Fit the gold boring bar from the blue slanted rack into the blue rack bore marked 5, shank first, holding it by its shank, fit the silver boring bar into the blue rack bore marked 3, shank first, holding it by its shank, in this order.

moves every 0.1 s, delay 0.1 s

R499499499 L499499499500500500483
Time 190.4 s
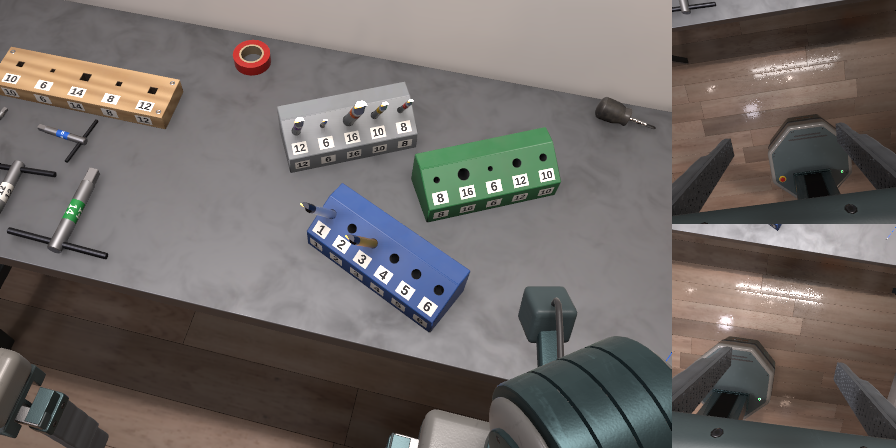C561 R527641265500600500597500475128e553596187 L432651284500600500597500476128e352599257

L504502503502501499500
L510506509506502497475
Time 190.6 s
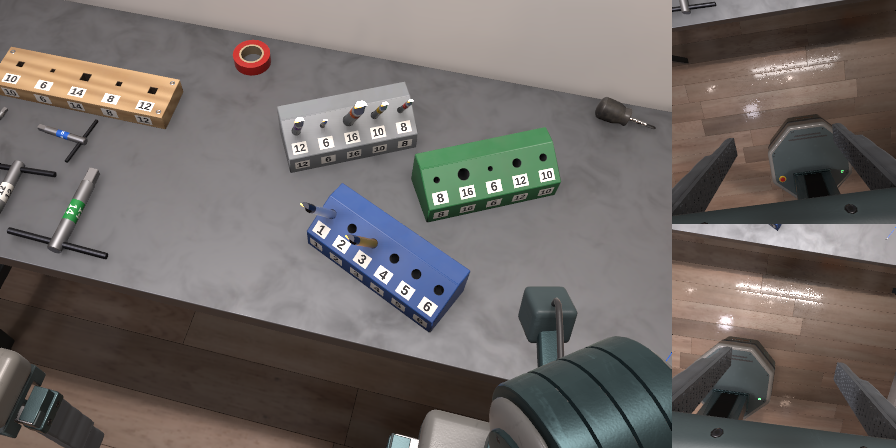C561 R527641265500600500597500475128e553596187 L432651284500600500597500475111e352599257

L521513519511504494500
L532520528515506492483
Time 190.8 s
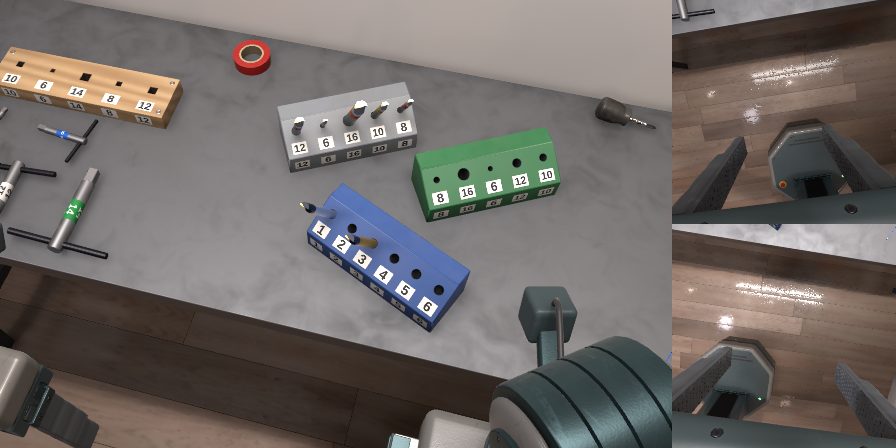C561 R527641265500600500597500475128e553596187 L434652286502600504597499474095e353599258

L540524535518507491500e511508511
L545526538519507490483e514509511
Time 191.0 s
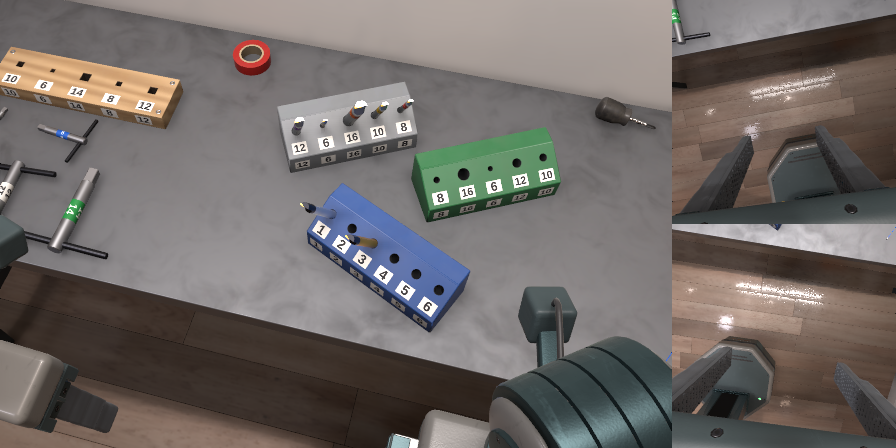C561 R527641265500600500597500475128e553596187 L440656291507599513596497471078e354600259

L547526539520508489500e515510512
L548526539520508489484e516512514
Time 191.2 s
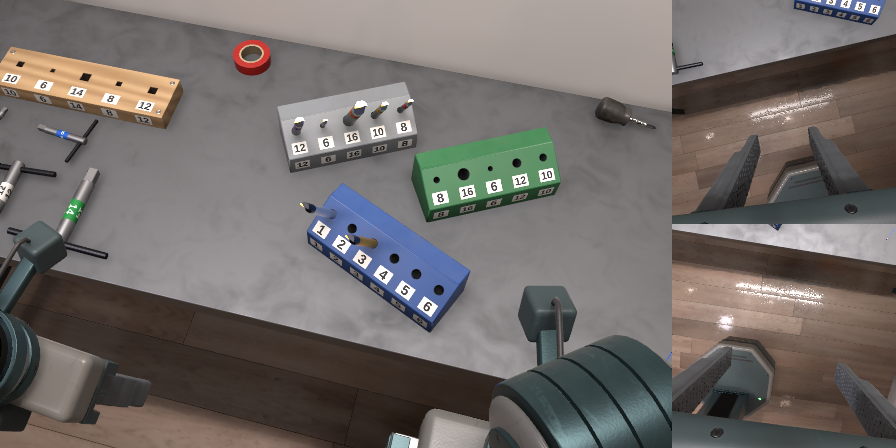C561 R527641265500600500597500475128e553596187 L447661298512597523594496466061e356602261

L548525539520508489500e517513515
L548525539520508489483e519515516
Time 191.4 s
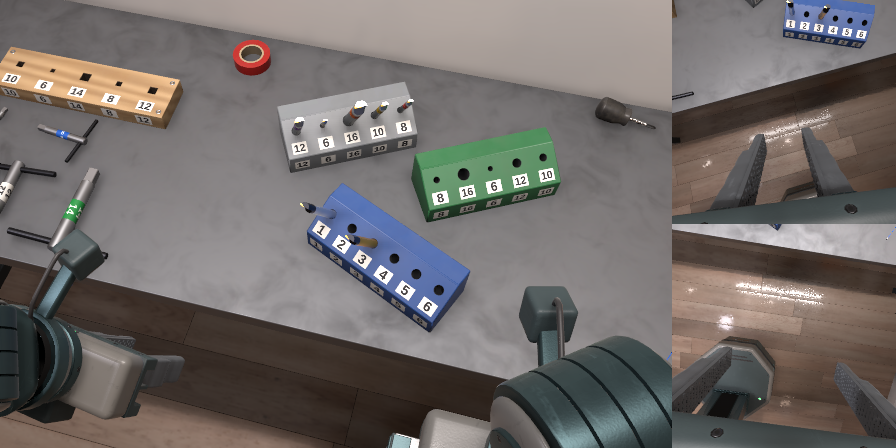C561 R527641265500600500597500475128e553596187 L456665305519592533592495461045e359603263

L548525540520507489500e520516516
L548524539520508489500e522518516
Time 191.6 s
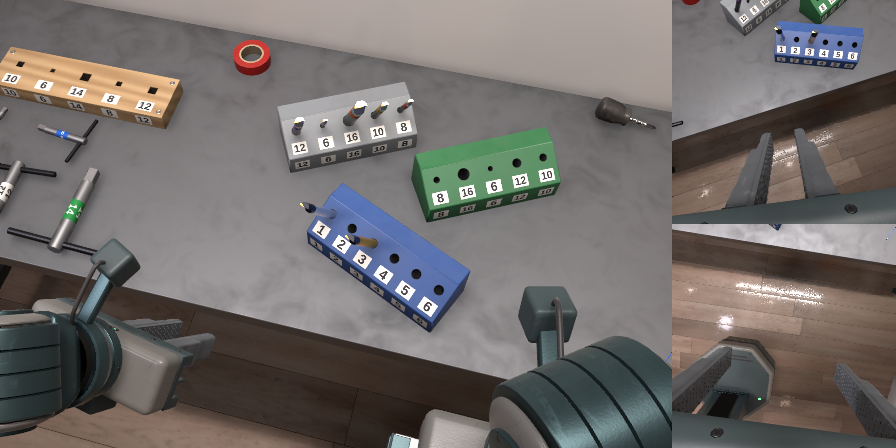C561 R527641265500600500597500475128e553596187 L464670312526587543590494457028e362605265

L548525538520508489500e524520517
L547524538520508489500
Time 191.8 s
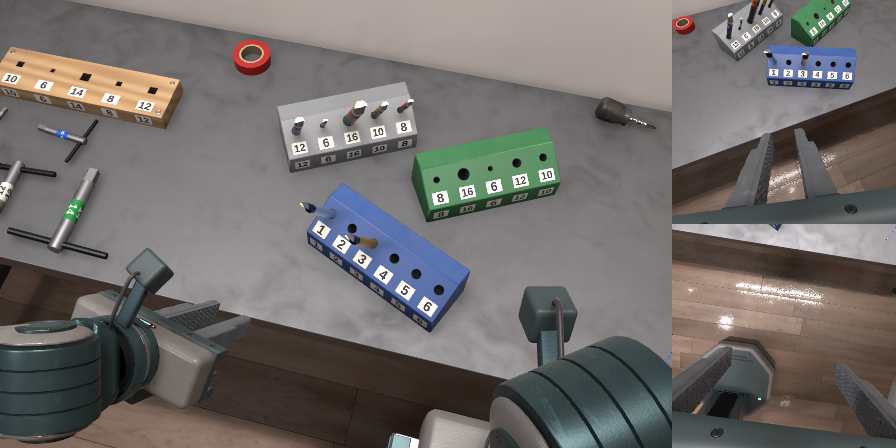C561 R527641265500600500597500475128e553596187 L472674319533580551588494452028e366608268

L546525537520507489500
L545525536520508489500
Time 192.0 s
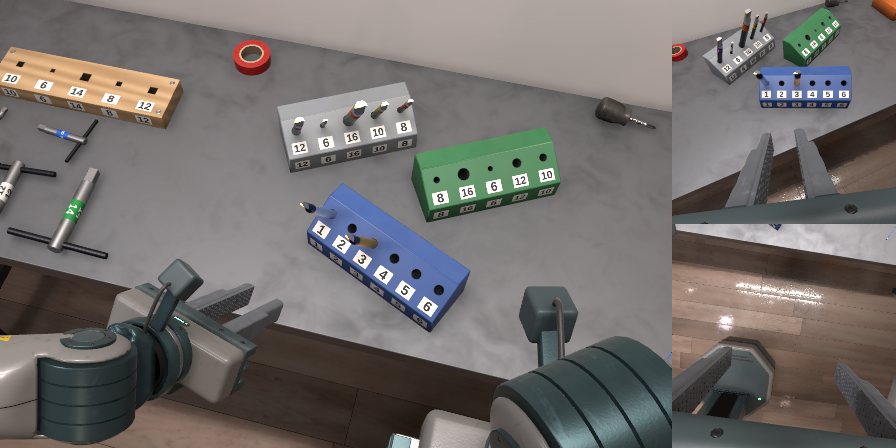C561 R527641265500600500597500475128e553596187 L480679326540571558585495448028e370612271

L541523532520508489500
L535520528520508489500
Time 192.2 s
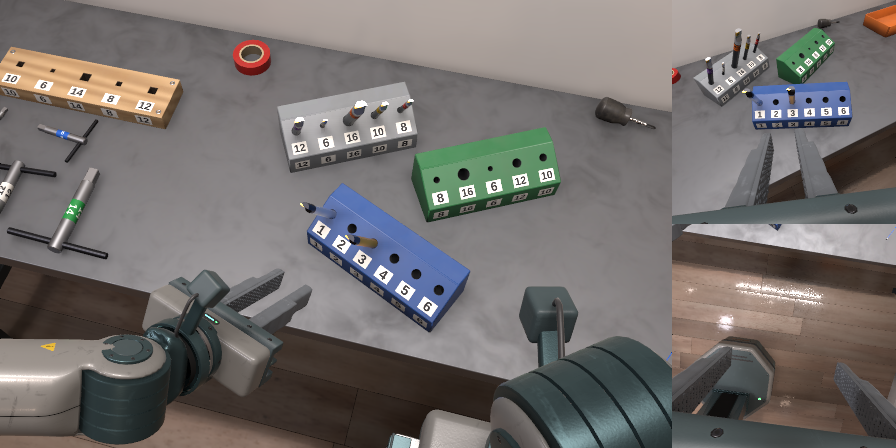C561 R527641265500600500597500475128e553596187 L488683332546562564582497443028e375617275

L527515521517506490500
L518510515513505492500e506534516
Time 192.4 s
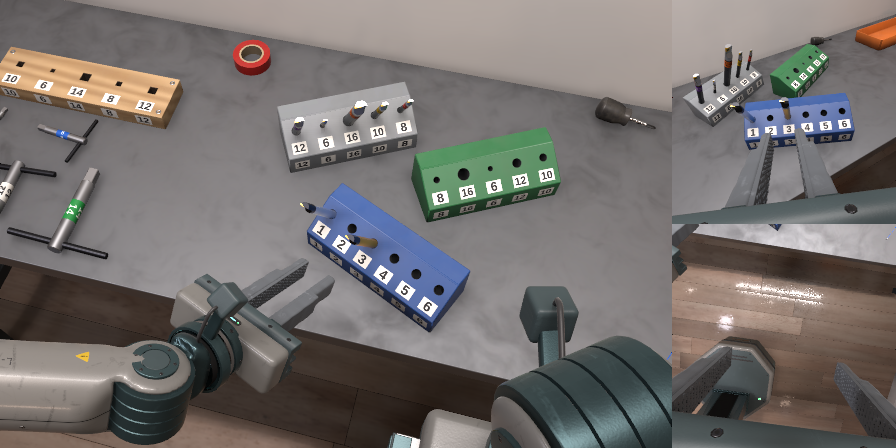C561 R527641265500600500597500475128e553596187 L494687337552552568580499439028e378624279

L510505508508503495500e504522510
hold
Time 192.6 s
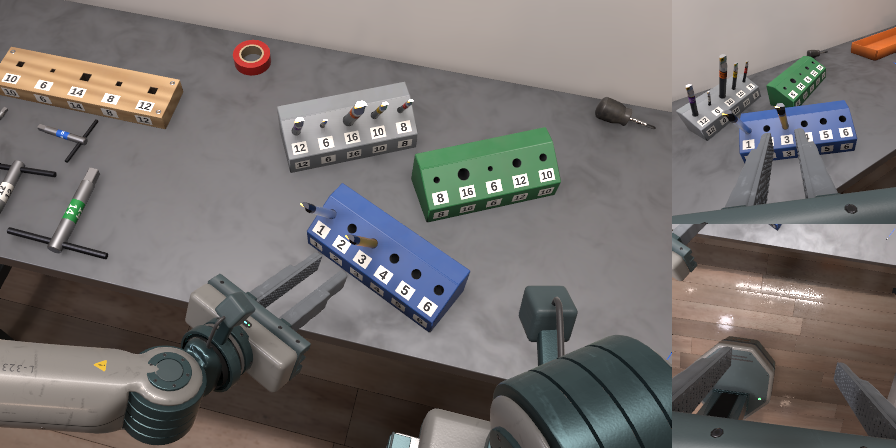C561 R527641265500600500597500475128e553596187 L497689340556545570578500437028e379631282

L501499501
hold
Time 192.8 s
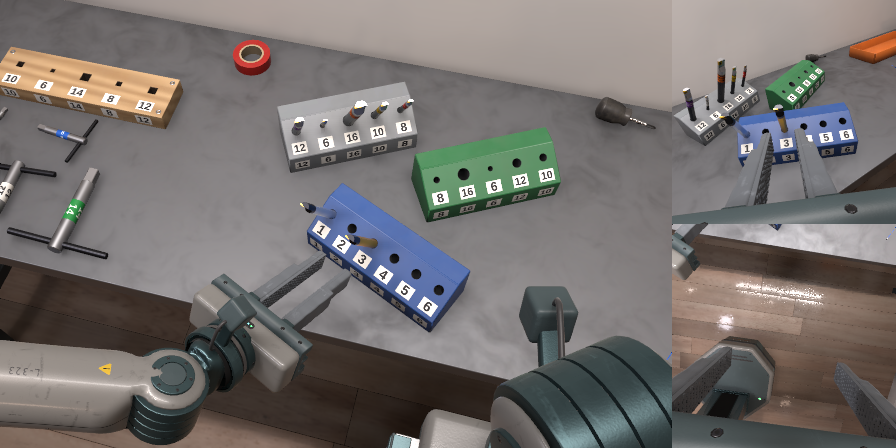C561 R527641265500600500597500475128e553596186 L498689340557543570577500437028e379633283

L499499500
hold
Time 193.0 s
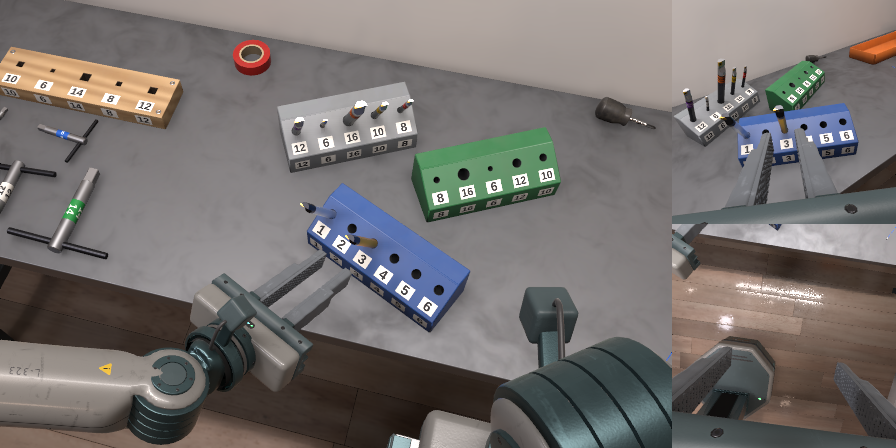C561 R527641265500600500597500475128e553596186 L498689341557542570577500437028e379633283

L499499499
hold
L498498499
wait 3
L503502505
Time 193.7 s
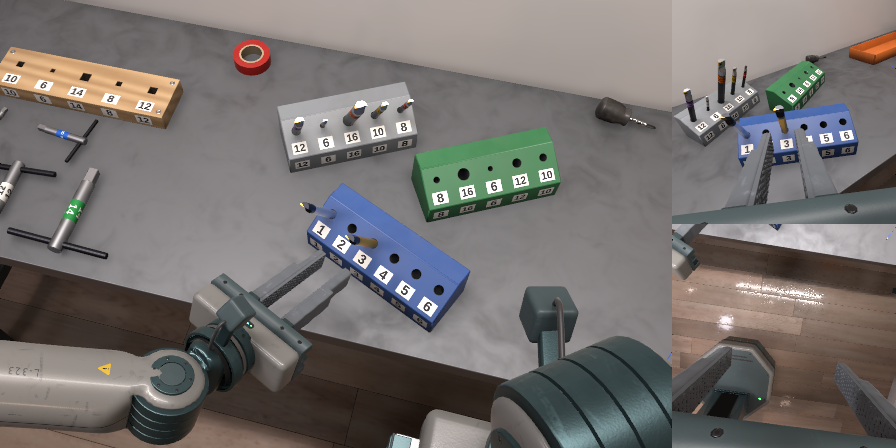C561 R527641265500600500597500475128e553596187 L498689340557542570577500437028e379633283

L509506512
L516511521
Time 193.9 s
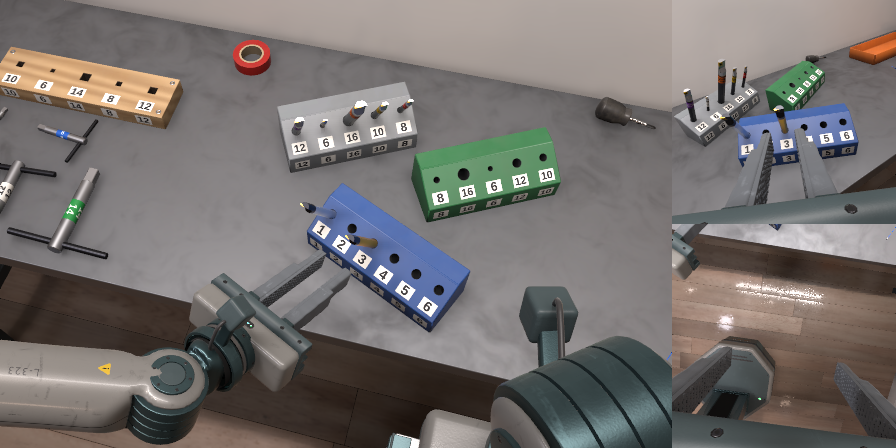C561 R527641265500600500597500475128e553596187 L498689341557542570577500437028e379633283

L521515528e526519504
L523516529e529520503
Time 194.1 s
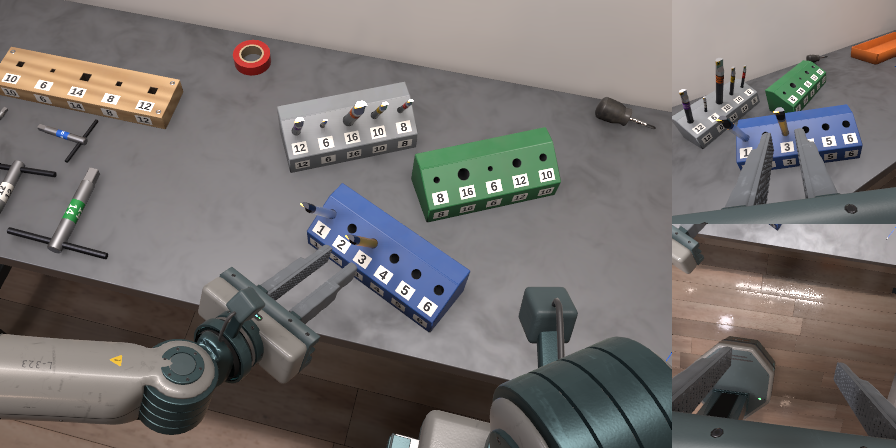C561 R527641265500600500597500475128e553596187 L501691344557543570577500437028e382636284

L522515526e528520502
L518511522e524518502
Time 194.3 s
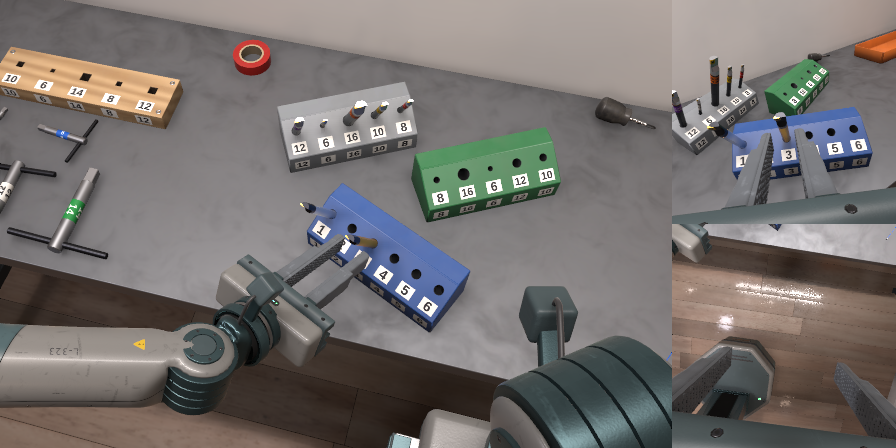C561 R527641265500600500597500475128e553596187 L505694350557543570577500437028e387639285

L514509518e520516501
L510506513e516513501
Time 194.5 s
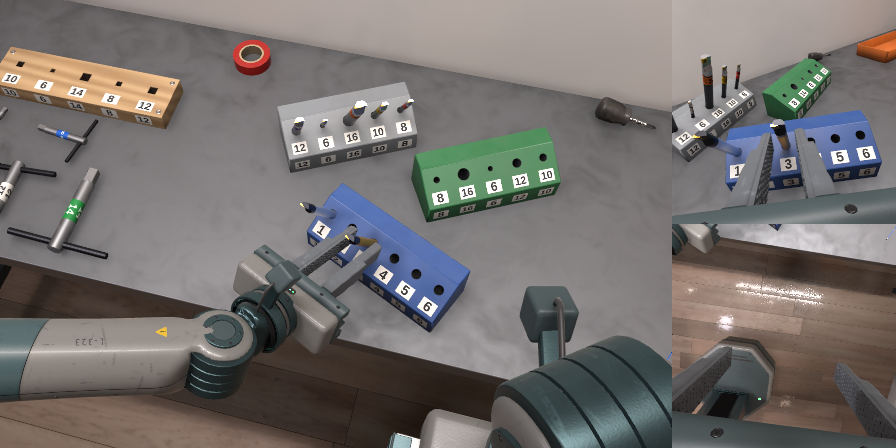C561 R527641265500600500597500475128e553596187 L508697354557543570577500437028e391642285

L506505508e511509500
hold
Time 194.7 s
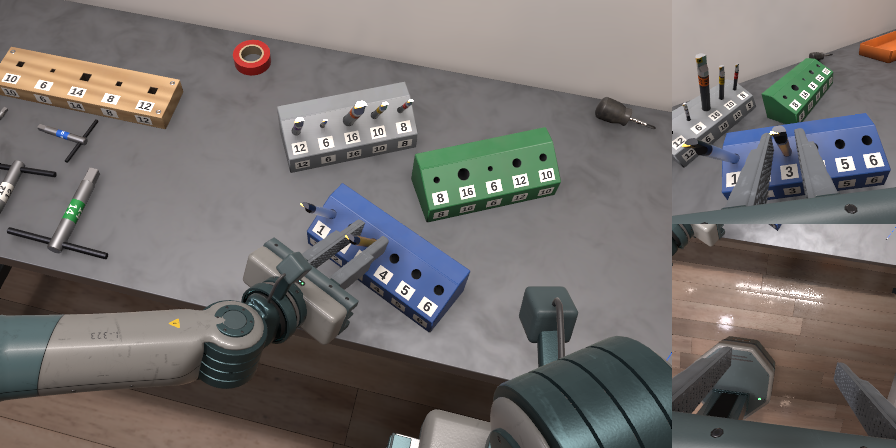C561 R527641265500600500597500475128e553596186 L510698357557543570577500437028e394644285

hold
hold
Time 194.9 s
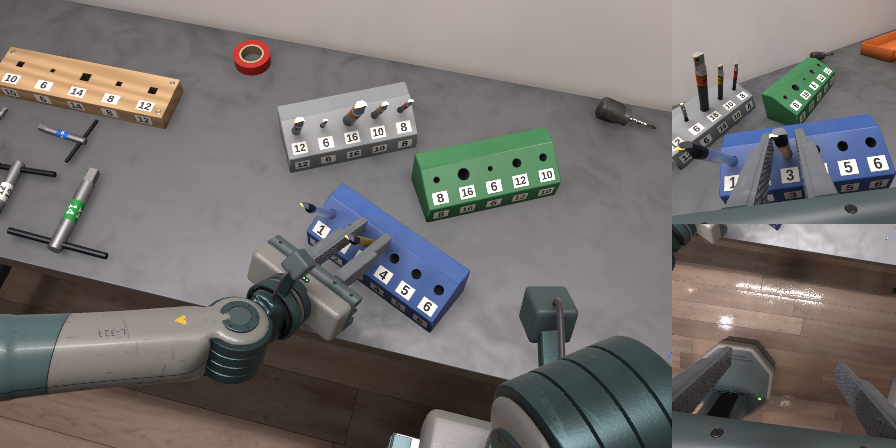C561 R527641265500600500597500475128e553596186 L511699358557542570577500437028e395644285

L499499499500500500491
L500499500
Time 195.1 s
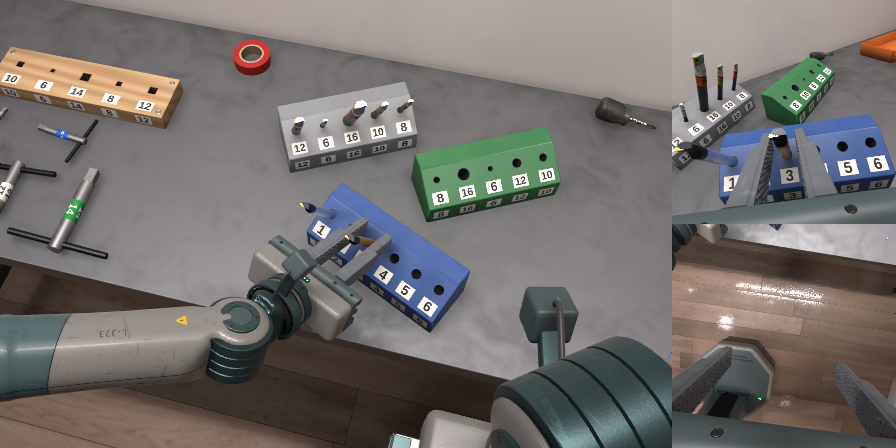C561 R527641265500600500597500475128e553596186 L511699358557542570577500437028e395644285

hold
hold
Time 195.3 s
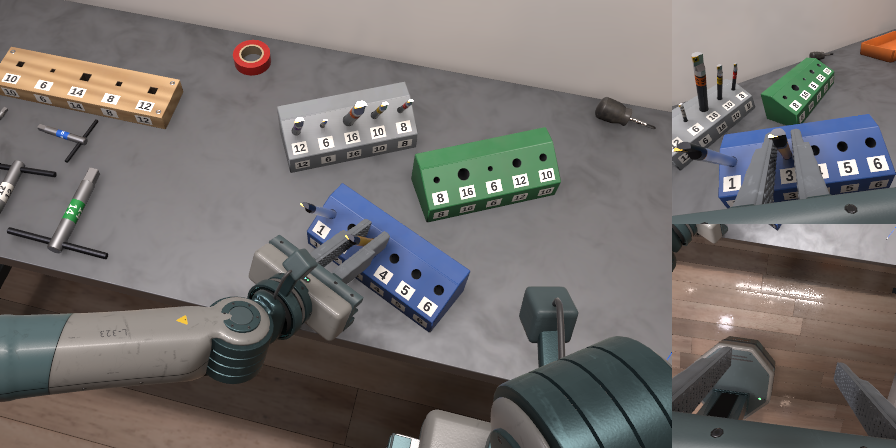C561 R527641265500600500597500475128e553596186 L512699358557543570577500437019e395644285

hold
L498499499500500500481
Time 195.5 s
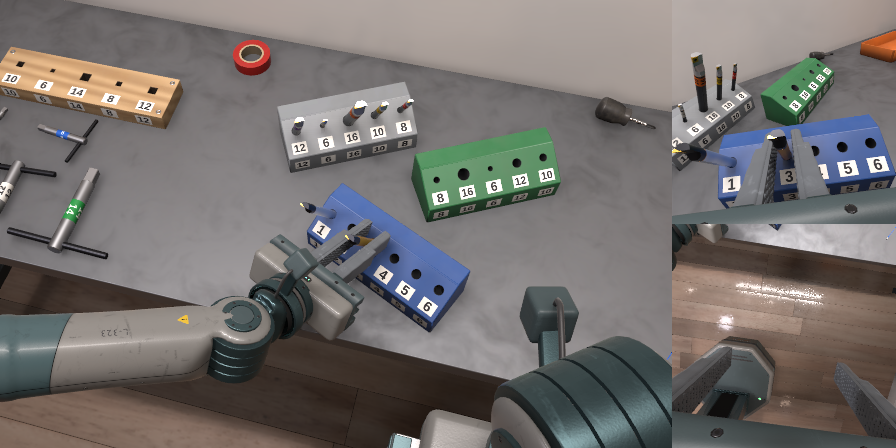C561 R527641265500600500597500475128e553596186 L512699358557543570577500437019e396644285

hold
hold
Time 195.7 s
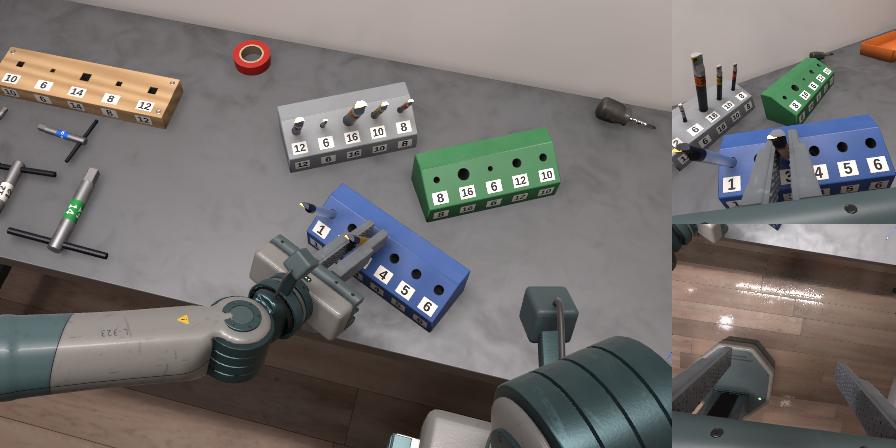C561 R527641265500600500597500475128e553596186 L512699358557542570577500436011e396644285

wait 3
L496492497
L494485493
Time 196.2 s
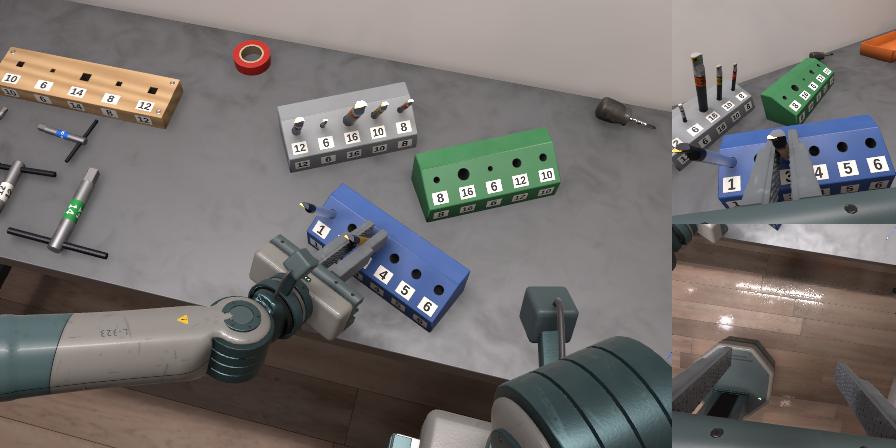C561 R527641265500600500597500475128e553596186 L512699358558542570577500436011e395644285

L490474488
L487467485
